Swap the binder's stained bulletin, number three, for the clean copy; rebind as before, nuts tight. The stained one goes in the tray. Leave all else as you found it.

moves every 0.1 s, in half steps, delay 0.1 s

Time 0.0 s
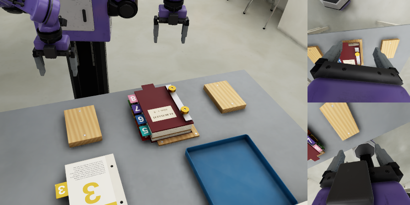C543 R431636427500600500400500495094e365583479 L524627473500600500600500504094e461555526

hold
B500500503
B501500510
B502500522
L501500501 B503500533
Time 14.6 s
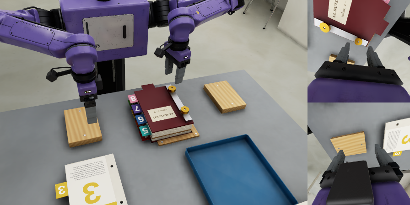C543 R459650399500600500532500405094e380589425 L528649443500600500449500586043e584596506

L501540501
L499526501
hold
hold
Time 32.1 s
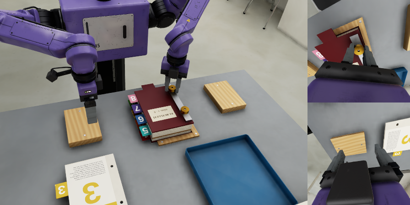C543 R459650399500600500532500405094e380589425 L529663443500600500599500488029e562567509

L500500500500344500500
L500500500500344500500e405456495
L500498500500344500500
L500498500501346499500
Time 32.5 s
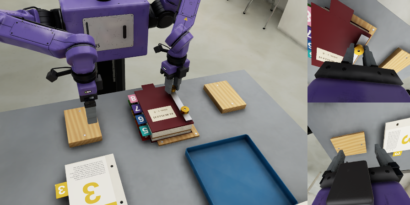C543 R459650399500600500532500405094e380589425 L529663443500600500576500565029e548559509

L501498499501352499500
L501498499501390499500e429484493
hold
hold
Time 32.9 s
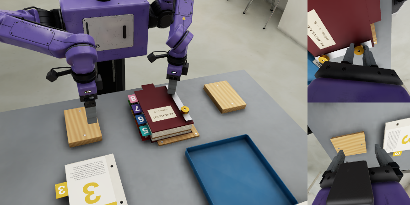C543 R459650399500600500532500405094e380589425 L529663443499600500514500599029e534554508

hold
hold
hold
L501500501500546500511
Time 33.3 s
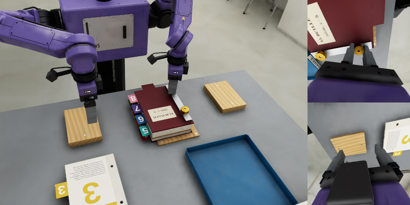C543 R459650399500600500532500405094e380589425 L529663443500600500506500600029e532554508

L501500501500594500500
L501500501500632500500e585522507
L501500501500648500500
L500500500500652500500e601538505
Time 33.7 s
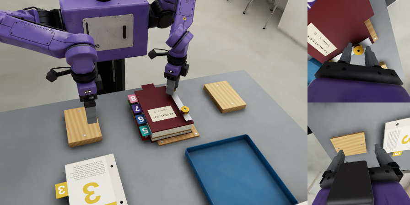C543 R459650398500600500532500405094e380589425 L529663443499600500550500587040e538555508

L501500499499654499500
L501500499499654499500
L501500499500654500500e592556502
L500500500500654500500
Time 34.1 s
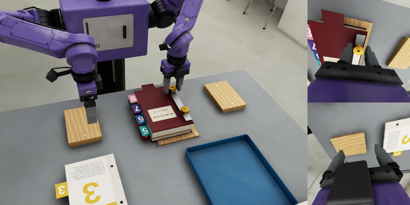C543 R459650398500600500532500405094e380589425 L529663443500600500597500522040e553561509

L500500500499654501500
L501500499499654501500e576564499
L500500500500654500500
L500500500500654500500
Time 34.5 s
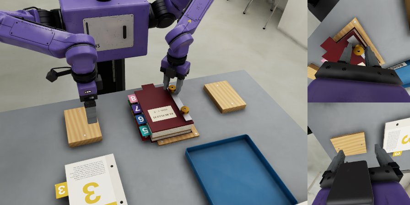C543 R459650398500600500532500405094e380589425 L529663443500600500582500443040e566571509

L500500500500656500500e554564496
L500500500500656500500
L501500499499656501500
L501500499499654501500
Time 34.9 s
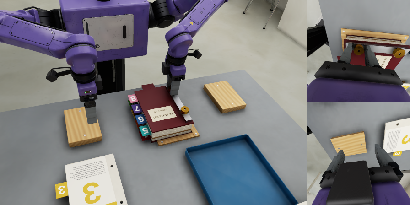C543 R459650399500600500532500405094e380589425 L529663443500600500514500401040e575580508

L500500500499654501500e534554497
L500500500500654500500
L500500500500656500500
L500500500500656500500e523548494
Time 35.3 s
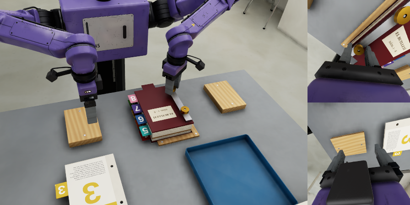C543 R459650399500600500532500405094e380589425 L529663443500600500437500423040e580588507

L500500500499654501500
L500500500499654501500
L500500500499654501500
L500500500500656500500e515538495
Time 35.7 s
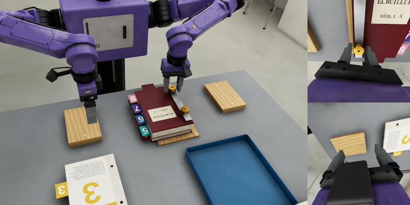C543 R459650399500600500532500405094e380589425 L529663443500600500400500494040e583595506

L500500500500656500500
L500500500500656500500
L500500500500648500500
L500500500500608500500
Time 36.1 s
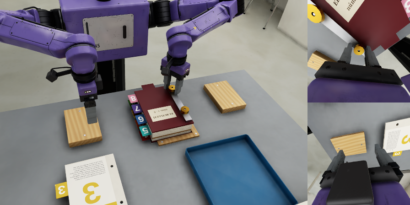C543 R459650398500600500532500405094e380589425 L529663443500600500428500570040e585601505

L500500500500556500460
L500500500500482500500e501502501
L500500500500420500500
L500500500500376500500
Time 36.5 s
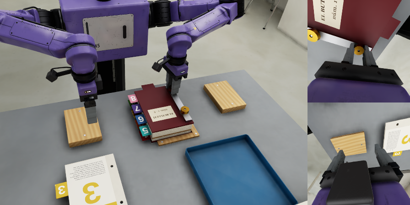C543 R459650399500600500532500405094e380589425 L529663443500600500449500586028e586603505

L500500500500356500500
L500500500500348500500e490468504
L500500500500346500500
L500500500500344500500
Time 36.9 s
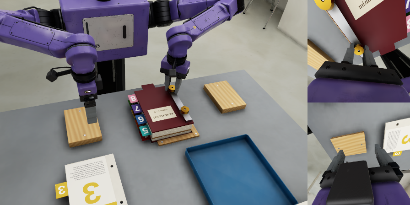C543 R459650399500600500532500405094e380589425 L529663443500600500404500529028e584599505

L500500500500344500500
L500500500501344499500e483460506
L500500500501344499500
L500500500501344499500
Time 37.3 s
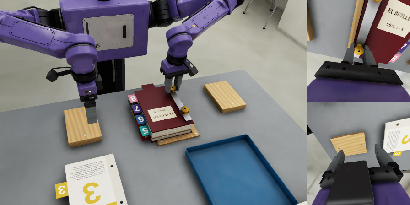C543 R459650399500600500532500405094e380589425 L529663443500600500414500449028e582593506

L500500500501344499500e476452505
L500500500501344499500
L500500500501344499500
L501500501501344499500e463446506
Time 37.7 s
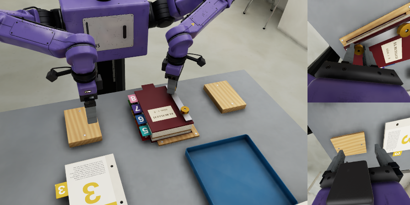C543 R459650399500600500532500405094e380589425 L529663443500600500480499402028e579586507

L501500501501344499500
L501500501501344499500
L501500501501346499500e446438504
L500500500500346500500
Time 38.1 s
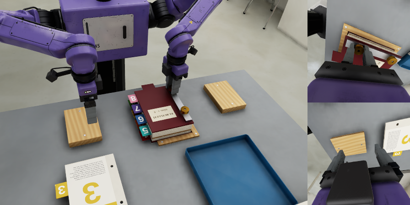C543 R459650398500600500532500405094e380589425 L529663443500600500559500419028e572577508

L500500500500344500500
L500500500500344500500e428440500
L500500500500344500500
L501500501500344500500
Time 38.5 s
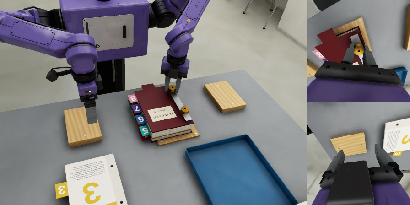C543 R459650399500600500532500405094e380589425 L529663443500600500599500488028e562567509

L501500501500344500500e411448497
L501500501500344500500
L501498501500346500500
L500498500500346500500e402466492
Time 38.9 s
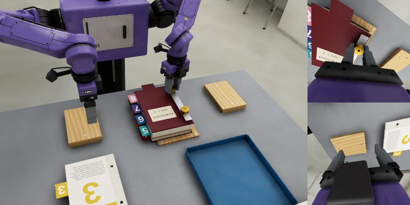C543 R459650398500600500532500405094e380589425 L529663443500600500576500565028e549559509

L500498500501352499500
L501498499501390499500
hold
hold
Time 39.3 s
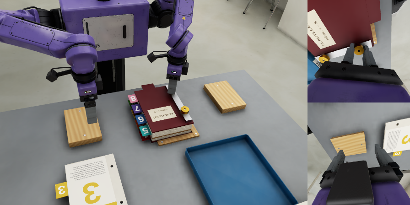C543 R459650399500600500532500405094e380589425 L529663443500600500514500599028e535554508

hold
hold
L501500501500500500500
hold
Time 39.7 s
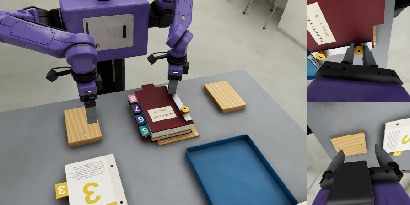C543 R459650399500600500532500405094e380589425 L529663443500600500506500600028e532554508

hold
hold
L500500500500542500512
L500500500500584500500e555514506
L500500500500618500500
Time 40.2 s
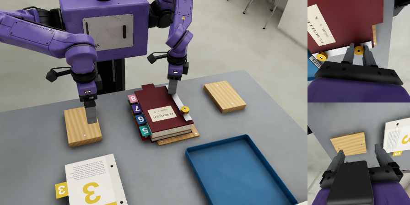C543 R459650398500600500532500405094e380589425 L529663443500600500515500599040e533554508

L503500500500632500500
L500500500500638500500e591534507
L500500500500638500500
L500500500500638500500
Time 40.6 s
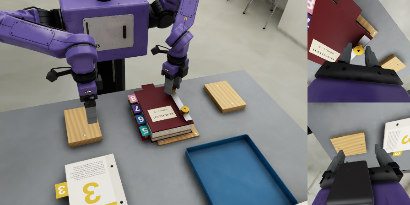C543 R459650399500600500532500405094e380589425 L529662443500600500575500566040e545557509

L501500499500638500500e586548503
L500500500500640500500
L500500500500640500500
L500500500499640501500e572558500
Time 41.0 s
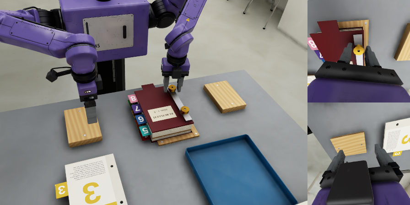C543 R459650399500600500532500405094e380589425 L529663443500600500600500498040e558564509

L500500500499638501500
L500500500499638501500
L501500499500638500500e554558496
L500498500500638500500
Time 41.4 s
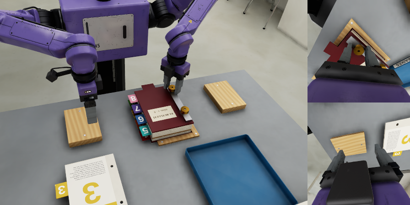C543 R459650399500600500532500405094e380589425 L529663443500600500572500431040e569573509

L500498500500640500500
L500500500500640500500
L500500500500632500500e535550495
L500500500499598501500
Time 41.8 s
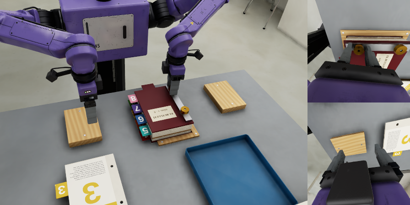C543 R459650399500600500532500405094e380589425 L529662443500600500506500400040e575581508

L501500499499550501460
L501500501500484500500
L500498500500428500500
L500498500501388499500e473458505
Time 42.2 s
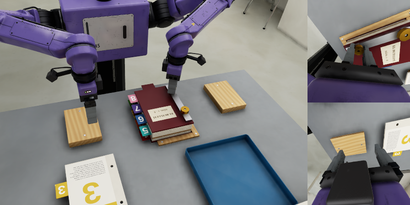C543 R459650399500600500532500405094e380589425 L529662443500600500482500402027e579586507

L500498500500370500500
L500498500501362499500
L500498500501360499500e455444504
L500498500501360499500
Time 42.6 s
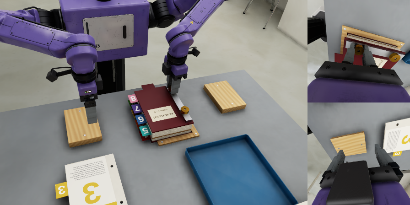C543 R459650399500600500532500405094e380589425 L529662443499600500548500412027e574579508

L500498500501360499500
L500496500501360499500e439444503
L500496500501360499500
L500496500501360499500
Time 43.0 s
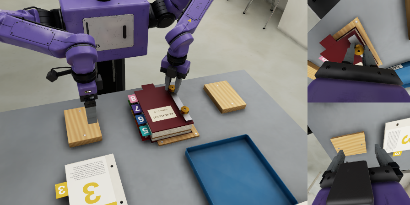C543 R459650399500600500532500405094e380589425 L529662443500600499595500468027e566570509

L500496500501360499500e424448499
L501496499501360499500
L501496499501360499500
L501496499500360500500e414458497
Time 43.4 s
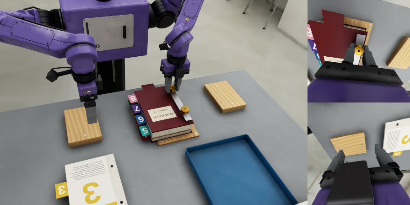C543 R459650399500600500532500405094e380589425 L529662443500600500591500541027e554562509

L501494499500360500500
L501494499501360499500
L503494500501368499500e415474496
L501494499501402499500
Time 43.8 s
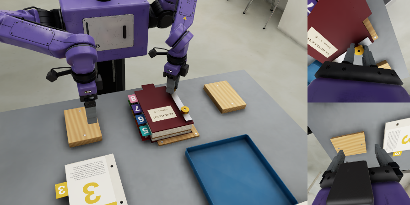C543 R459650398500600500532500405094e380589425 L529662443500600500539500592027e541556509

hold
hold
hold
hold
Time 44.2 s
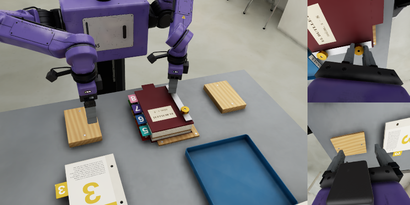C543 R459650399500600500532500405094e380589425 L529662443500600500507500600027e533554508

hold
L501480501e547508520
L504460499500506500500e583516532
L524452490499530501500e604526533
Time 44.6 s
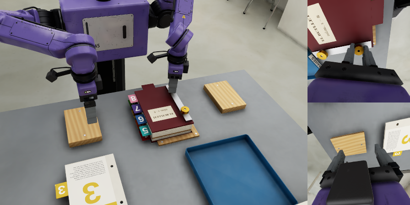C543 R459650398500600500532500405094e380589425 L529660443500600500507500600027e534554508

L548462479500558500500e604536519
L573486467500590500500e607550498
L591510457499614499500e611566485
L602528451499628499500e613578478
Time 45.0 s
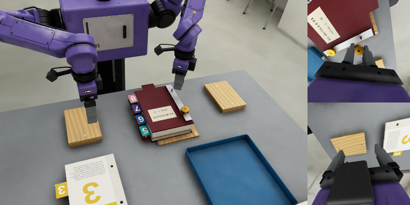C543 R459650399500600500532500405094e380589425 L536655440500600500538500593027e550559512

L607536450499636499500e607588475
L609538450499638499500e597594477
L609538450499638499500e586594477
L611538448500640500500e573594479
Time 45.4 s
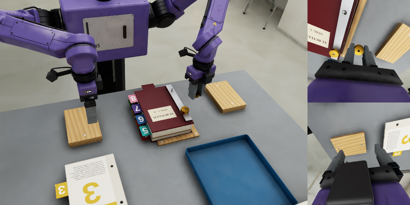C543 R459650399500600500532500405094e380589425 L552660432500600500589500545027e567572508

L611538448500640500500e560590475
L611538448500640500500e549586472
L609538450499638499500e539582471
L604542453497634500500
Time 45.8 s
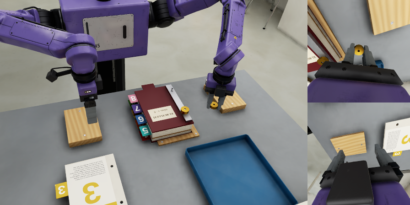C543 R459650398500600500532500405094e380589425 L569666423500600501596501473027e577586504

L595546456497622500500
L570556468497592500500
L545562479499560499500
L520558488499532499500
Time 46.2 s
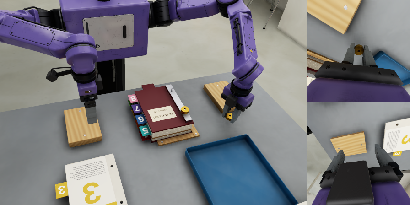C543 R459650398500600500532500405094e380589425 L583673417499600500563501423027e581597499

L507544493
L500526497
L499512499500502500516
hold
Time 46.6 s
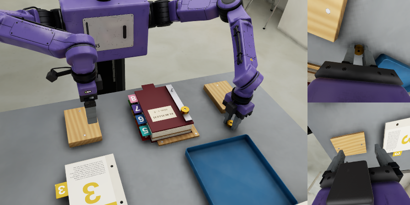C543 R459650398500600500532500405094e380589425 L584680416500600500556500417027e582601496

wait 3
L500500500
hold
hold
L500478500
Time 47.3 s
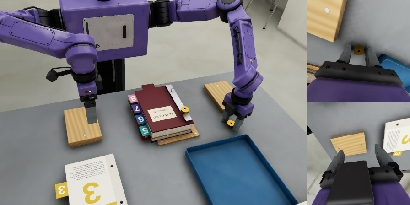C543 R459650399500600500532500405094e380589425 L584681416500600500556500417043e582601496

L497456500500504500500
L486436500500526500500e500486514
L472432501500552500500
L455440498500586500500
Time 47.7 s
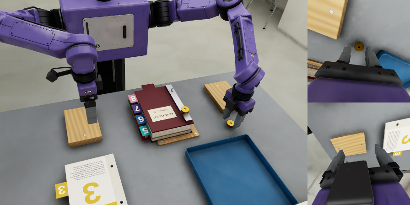C543 R459650398500600500532500405094e380589425 L583674416500600500550500414043e581599497

L442450497500612500500
L432458496500630500500
L428462497500638500500e501506499
L426464499499640501500e503510497
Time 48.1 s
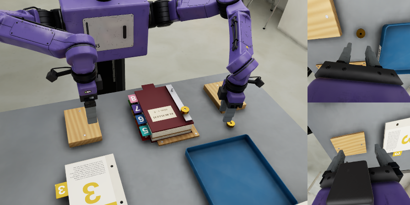C543 R459650398500600500532500405094e380589425 L574666416500600500495500400043e582598498

L426464499499640501500e503512494
L428464497499640501500e500508489
L428466497500642500500e497508483
L428464497500642500500e495508482
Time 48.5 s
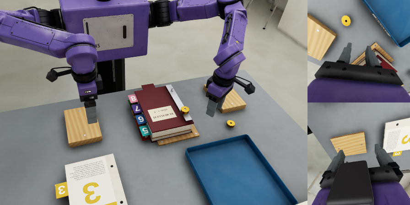C543 R459650399500600500532500405094e380589425 L563661415500600499428500431043e582600498

L426466499500642500500
L426464499500640500500
L426466499501640501500
L428464497501638501500e488508472
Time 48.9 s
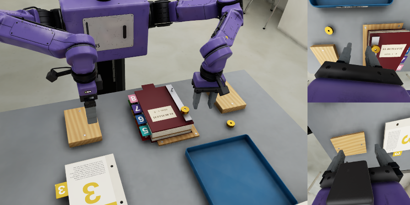C543 R459650399500600500532500405094e380589425 L552655415500600500400500499043e581600495

L431468497501634501500e490512470
L439482497500618500500
L449500498499596501500
L467518499499564501500
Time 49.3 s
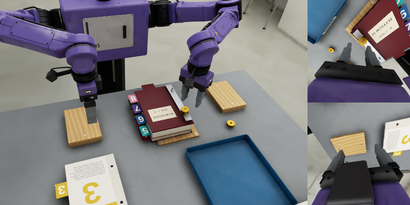C543 R459650398500600500532500405094e380589425 L541651415500600500422500563043e579602490

L482530499500536500500
L494526500500516500500
L497516500
hold
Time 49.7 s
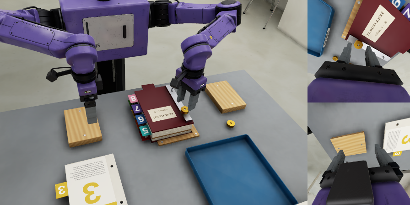C543 R459650398500600500532500405094e380589425 L538655415500600500438500578043e579604488

hold
hold
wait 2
L500512500500498500500
L503526500500496500500
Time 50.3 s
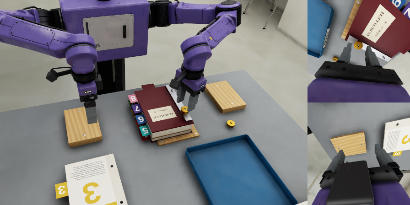C543 R459650398500600500532500405094e380589425 L538655415500600500438500578043e579605488

L503536500500494500500
L503538500
L501534501
L500528500
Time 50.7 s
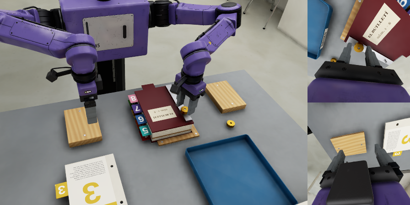C543 R459650398500600500532500405094e380589425 L539660415500600500436500577043e579606488

hold
hold
hold
hold
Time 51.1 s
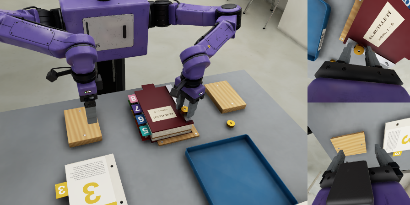C543 R459650398500600500532500405094e380589425 L539663415500600500436500577043e580608488

L499500501500500500460
L499500501500500500460
L500500500500500500468
hold
L500500500500492500500
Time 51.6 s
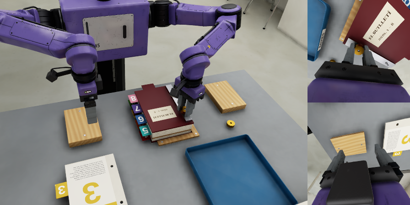C543 R459650398500600500532500405094e380589425 L539663415500600500436500577027e580608488

L500500500500454500500e499494501
L500500500500408500500
L500500500500372500500
L500500500500354500500e492466503
